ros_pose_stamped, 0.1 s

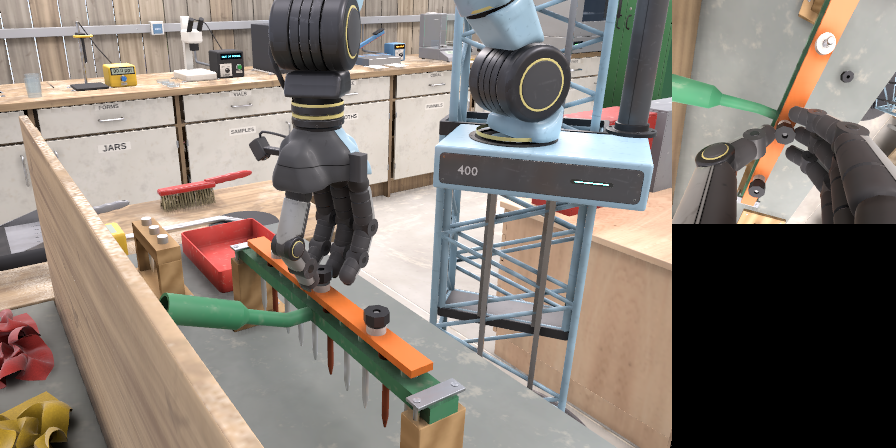R 598 -147 179, 0 0 -100, -97 25 0, 23, tips 0 -23 176, 30 14 176, 0 23 179, -30 14 176. Camera 1210 143 495, -85 -38 -36, -40 92 -1
pose: {position: {x: 0.5985, y: -0.1474, z: 0.1787}, orientation: {x: -0.612, y: 0.791, z: 0.000, w: 0.000}}
gripper: {position: 0.0229}
thumb: {thumb_x: 0.0000, thumb_y: -0.0232, thumb_z: 0.1757}
index: {index_x: 0.0303, index_y: 0.0144, index_z: 0.1765}
middle: {middle_x: 0.0000, middle_y: 0.0230, middle_z: 0.1792}
ring: {ring_x: -0.0303, ring_y: 0.0139, ring_z: 0.1763}

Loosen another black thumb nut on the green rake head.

pose: {position: {x: 0.5979, y: -0.1483, z: 0.1786}, orientation: {x: -0.710, y: 0.704, z: 0.000, w: 0.000}}
gripper: {position: 0.0084}
thumb: {thumb_x: 0.0000, thumb_y: -0.0125, thumb_z: 0.1720}
index: {index_x: 0.0303, index_y: 0.0148, index_z: 0.1766}
middle: {middle_x: 0.0000, middle_y: 0.0121, middle_z: 0.1759}
ring: {ring_x: -0.0303, ring_y: 0.0137, ring_z: 0.1764}
